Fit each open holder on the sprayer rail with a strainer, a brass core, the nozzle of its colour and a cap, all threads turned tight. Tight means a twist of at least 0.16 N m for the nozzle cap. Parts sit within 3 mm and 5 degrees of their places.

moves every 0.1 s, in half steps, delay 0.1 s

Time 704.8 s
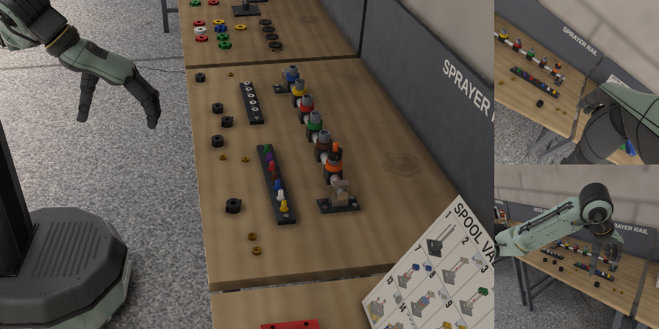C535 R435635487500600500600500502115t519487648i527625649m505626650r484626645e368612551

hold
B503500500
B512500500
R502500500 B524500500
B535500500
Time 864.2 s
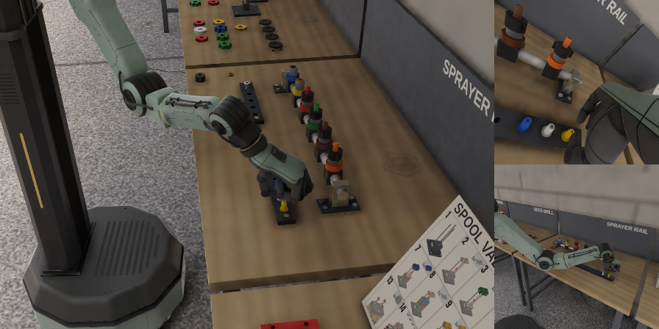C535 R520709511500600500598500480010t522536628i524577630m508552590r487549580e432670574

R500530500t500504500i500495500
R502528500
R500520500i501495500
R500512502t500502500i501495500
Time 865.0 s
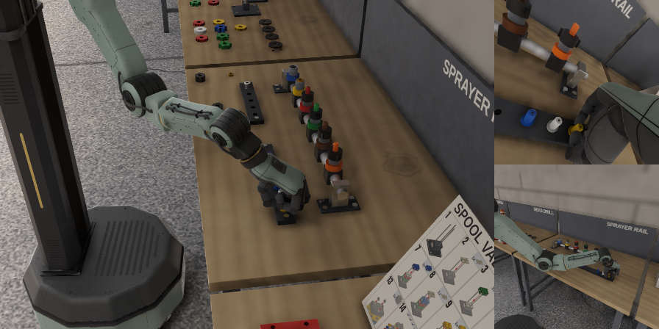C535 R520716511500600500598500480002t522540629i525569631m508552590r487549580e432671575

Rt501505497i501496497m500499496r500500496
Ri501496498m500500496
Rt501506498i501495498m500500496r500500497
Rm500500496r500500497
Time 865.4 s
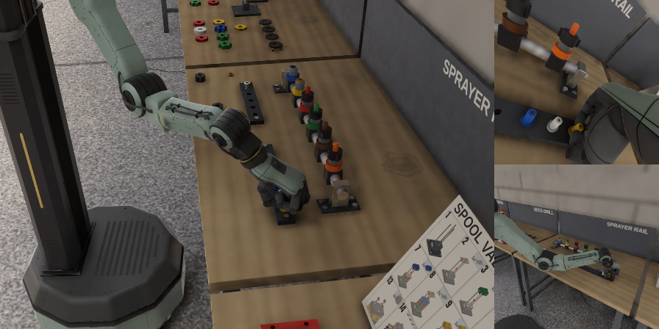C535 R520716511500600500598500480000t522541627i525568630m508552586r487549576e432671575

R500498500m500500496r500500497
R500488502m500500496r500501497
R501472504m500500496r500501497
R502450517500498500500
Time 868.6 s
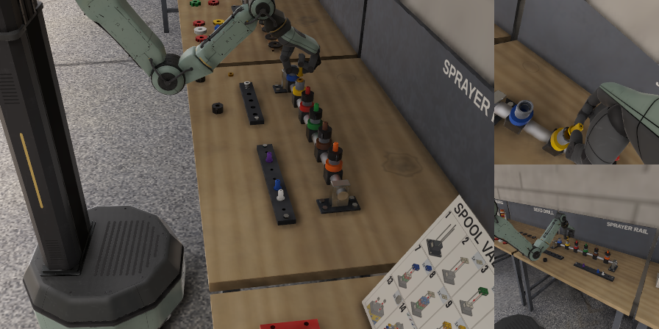C535 R539687634500600500599500510001t523541628i525568630m508554576r487551567e441681626

hold
R500504498499500496500
R500508498498500491500
R500508500498500491500
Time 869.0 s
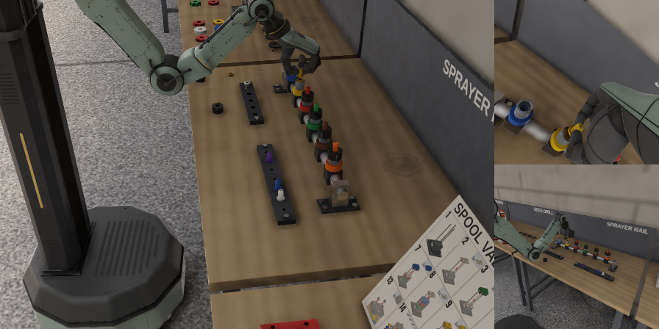C535 R539688634502600500599498510001t523541628i525568630m508554576r487551567e440682626

R500508502
R500508500
R500508500
R500506500
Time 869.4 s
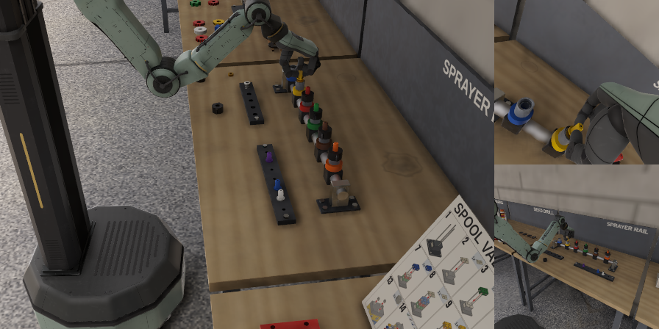C535 R539689634505600499599495510001t523541628i525568630m508554576r487551567e437684626

R500504500
hold
Rt501504499i501494497
hold
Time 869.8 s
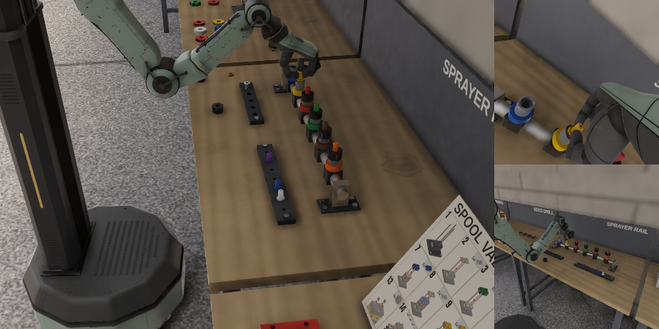C535 R539690634505600499599495510001t523541628i525568630m508554576r487551567e437684626

R500500500
Rt500504499i500496498
R500500500500498500500t500501500i500499500
Rt500499500i500501500
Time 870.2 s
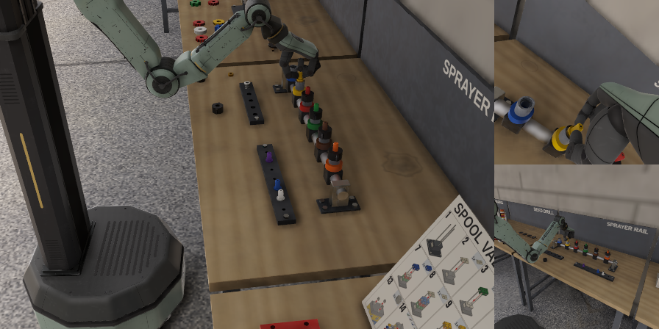C535 R539690634505600499599495510001t523541628i525568630m508554576r487551567e437684626

R500500500500498500500
Rt500499500
Rt500499500i500501500
Rt500497500i500503500
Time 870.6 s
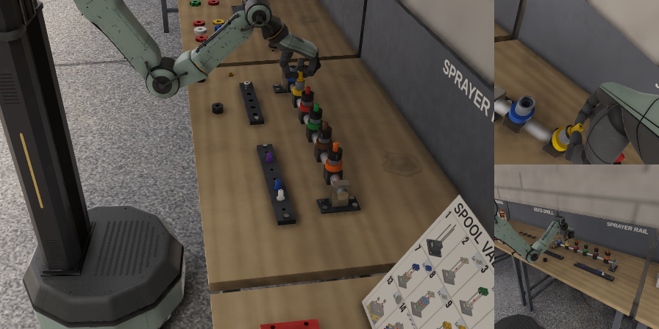C535 R539690634505600499599495512003t522539628i524569630m508554576r487551567e437684626

Rt500493502i499508500m500499504r500499504
Rt500495500m500498508r500497507
Rt500498500m500498509r500497508
R500498500t500501499m500500507r500499507
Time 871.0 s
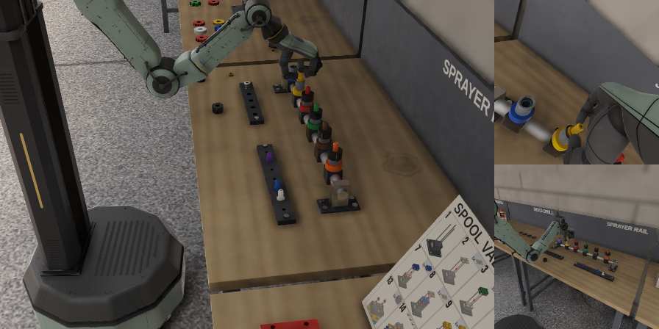C535 R539690634505600499599495512012t522534629i524577630m508552582r487549572e437684626

R500486500m500501505r500500505
R498472500t500498500i500502500m500501504r500500504
R492466500t500494501i499506500
R481468502500498502500t500491500i499509500
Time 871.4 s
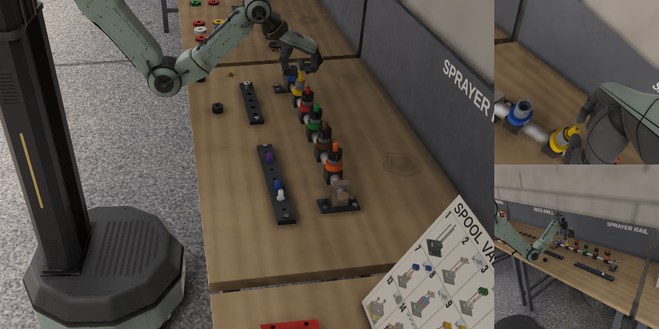C535 R539687634505600499599495512012t522535628i523578630m508553588r487548578e438683626

R454476504500494502500t500490502i499509500
R427488506500490502500t500494500i499506500
R408500506501488504500
R402508508501486504500
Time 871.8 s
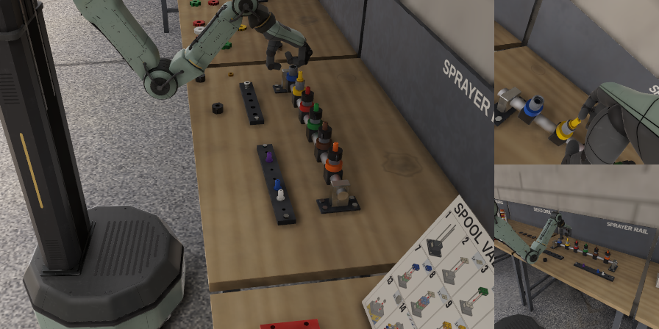C535 R527682635505600499598495517028t522524629i522588630m508553589r487548580e435685626

R400518508499486504500
R402524506499486504500
R404530507501486504500
R404536507501486504500
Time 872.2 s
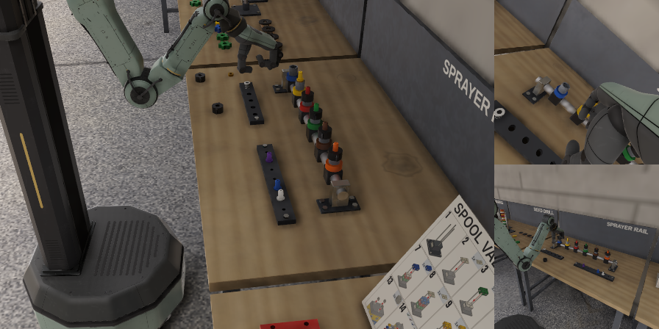C535 R508685636504600499597496526028t522524629i522589630m508553589r487548580e420692625

R408542508501488504500
R412550507501488504500
R419560506499488504500
R429568506499490504500
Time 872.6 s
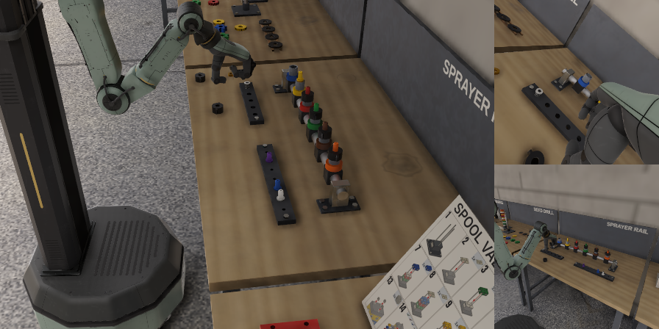C535 R486695637502600500593498536028t522524629i522589630m508553589r487548580e399698626

R448570505501494504500
R467566503502496502500
R484550500
R494532501
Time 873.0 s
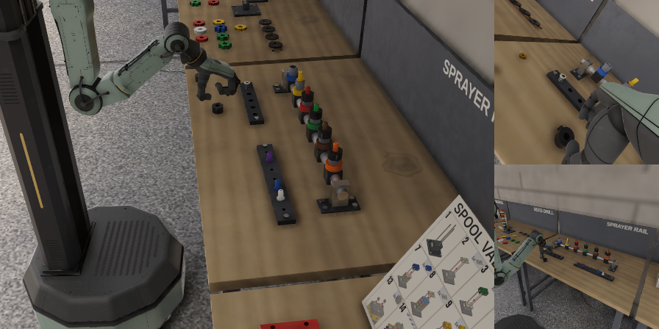C535 R475710638500600500592500540028t522524629i522589630m508553589r487548580e379699627

R498516500
hold
hold
R500510500
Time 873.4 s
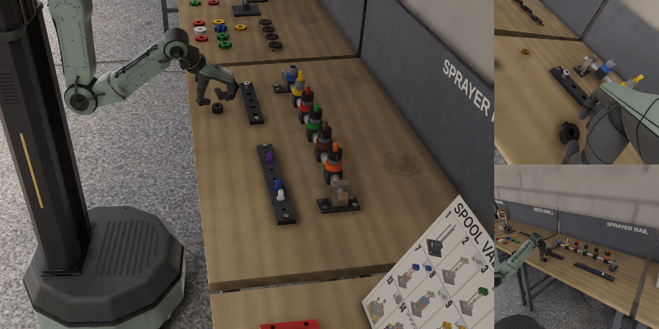C535 R475713638500600500592500540028t522524629i522589630m508553589r487548580e375698627

R500522500t500502500i500498500
R500528500t500505500i501495500
R500528500t500505500
R502520500t500504500i501495500
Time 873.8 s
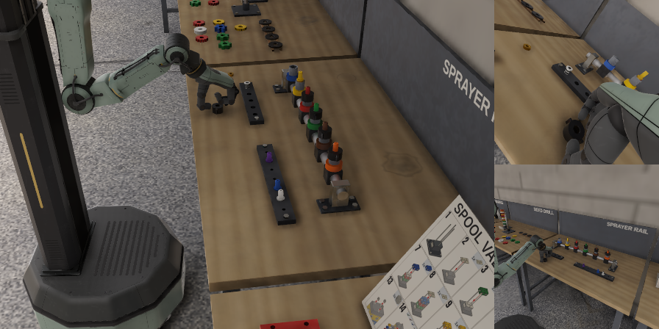C535 R475718638500600500592500540024t522527629i522586630m508553589r487548580e373698627

R500512500t500503500i500495500
R500506500i500495500
Rt500498500i500499500
Rt500500499i500498499m500500499r500500499
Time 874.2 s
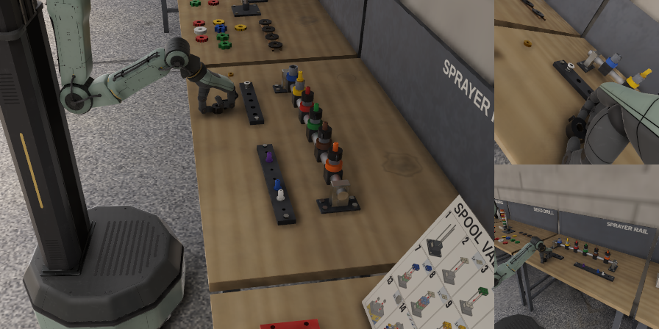C535 R475720638500600500592500540019t522529629i523581631m508553589r487548580e371698627

Rt501504498i501496498m500499496r500500496
Rt501507498i501494498
Ri501495498m500500496r500500496
Rt500507499i501493498m500500496r500500497
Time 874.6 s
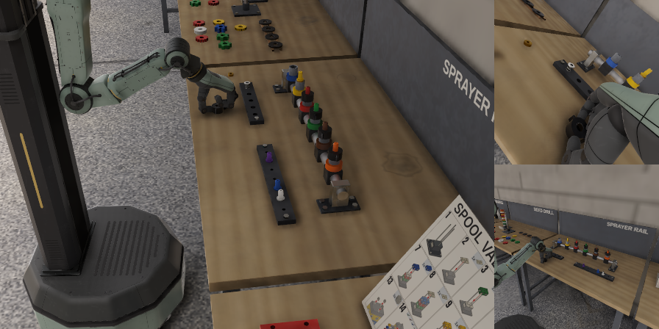C535 R475720638500600500592500540017t523530628i523580630m508552586r487548576e371698628

Rm500500496r500500497
R500498500i501492498m500500496r500501497
R500486500m500500496r500501497
R502470500
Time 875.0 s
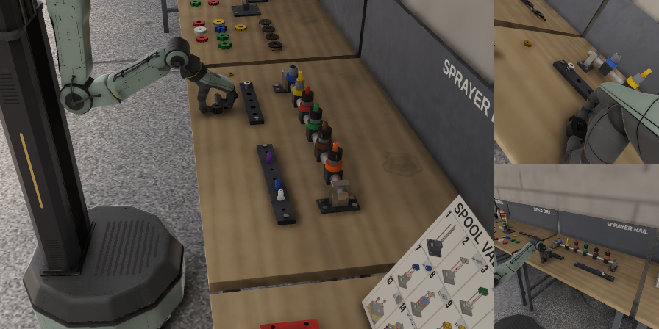C535 R475720638500600500592500540016t523531629i523580630m508552581r487548573e371698627

R513446499t500507497m500500497r500501497
R525424498500502500500
R544416496500506500500m500501498r500501498
R561420495500510502500
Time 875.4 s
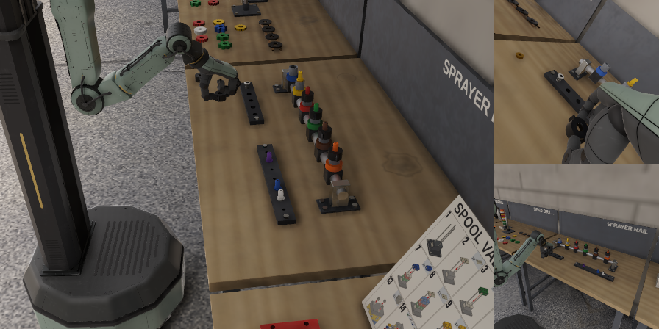C535 R479706638501600500592499539016t523531629i523580631m508552577r487550569e380699627

R575430496500510502500t500506498m500502499r500502499
R583438494500512500500
R590448494500512500500
R594456493500512500500
